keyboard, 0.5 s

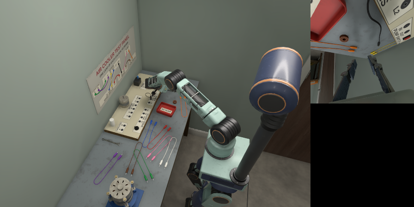R 117 1138 1257, 62 61 49, -63 1 78, 44. Base. Camera 1245, -1 72 69, 100 2 0

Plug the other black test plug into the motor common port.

B 13 -41 0.0
